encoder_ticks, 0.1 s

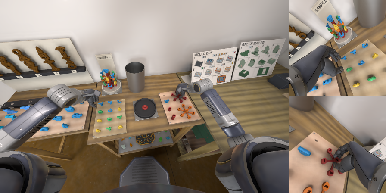R joints 63 49 -73 93 41 -68 11, 546 -282 38, 0 0 -100, 99 13 0, 16, tips 15 29 124, 24 59 126, 7 62 125, -10 41 66, -21 39 60. L joints 75 71 -88 119 46 -76 50, 455 277 112, 0 -1 -100, -99 -13 0, 25, tips 15 -27 125, 24 -67 126, 6 -67 126, -10 -40 66, -21 -39 59. Torso joints 640. Base. Head -3 52. Camera 109 -4 595, 62 -3 -79, -5 -100 0
2761,2603,1215,3102,2518,1277,2173,16,15,29,124,24,59,126,7,62,125,-10,41,66,-21,39,60,2905,2853,1042,3400,2571,1185,2620,25,15,-27,125,24,-67,126,6,-67,126,-10,-40,66,-21,-39,59,640,0,0,2048,2014,2636

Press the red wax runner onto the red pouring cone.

2762,2603,1214,3101,2518,1277,2172,0,16,38,122,23,56,124,6,57,123,-10,41,63,-21,39,57,2905,2853,1042,3399,2571,1185,2620,26,15,-26,125,24,-67,126,7,-67,125,-10,-40,66,-21,-39,59,640,0,0,2048,2014,2635
